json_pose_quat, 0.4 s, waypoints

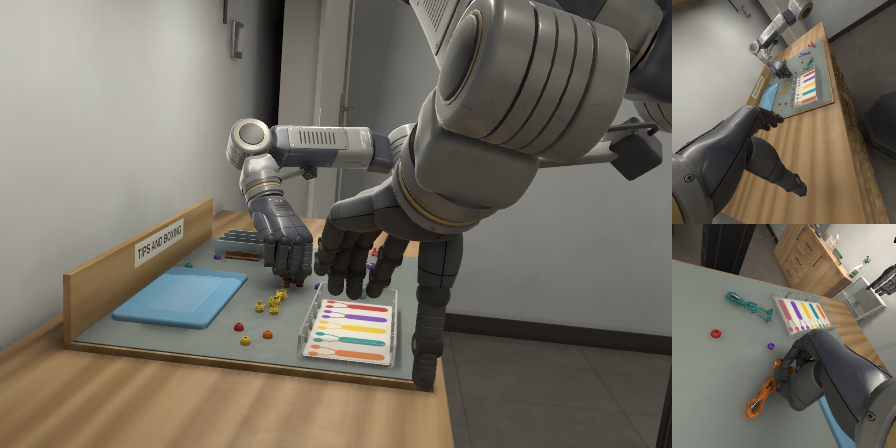R 510 -84 13, -2 3 -100, -68 73 4, 0, tips 17 40 104, 20 50 106, 7 45 63, -10 43 56, -22 42 51. L 349 393 145, 8 -18 -98, -40 89 -20, 96, tips 15 12 123, 21 -106 124, 4 -106 125, -13 -107 122, -28 -104 102. Base. Camera 352 852 313, 10 -97 -21, -99 -11 8
{"right": {"position": [0.510, -0.084, 0.013], "rotation": [0.006, 0.368, -0.930, -0.017], "gripper": 0.000, "thumb": [0.017, 0.040, 0.104], "index": [0.020, 0.050, 0.106], "middle": [0.007, 0.045, 0.063], "ring": [-0.010, 0.043, 0.056], "little": [-0.022, 0.042, 0.051]}, "left": {"position": [0.349, 0.393, 0.145], "rotation": [0.022, -0.208, 0.973, -0.099], "gripper": 0.096, "thumb": [0.015, 0.012, 0.123], "index": [0.021, -0.106, 0.124], "middle": [0.004, -0.106, 0.125], "ring": [-0.013, -0.107, 0.122], "little": [-0.028, -0.104, 0.102]}, "base": [0.000, 0.000, 0.000]}

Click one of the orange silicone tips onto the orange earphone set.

{"right": {"position": [0.510, -0.084, 0.017], "rotation": [0.006, 0.367, -0.930, -0.016], "thumb": [0.018, 0.040, 0.105], "index": [0.020, 0.054, 0.106], "middle": [0.007, 0.044, 0.067], "ring": [-0.010, 0.040, 0.062], "little": [-0.021, 0.041, 0.054]}, "left": {"rotation": [0.021, -0.208, 0.973, -0.098]}}
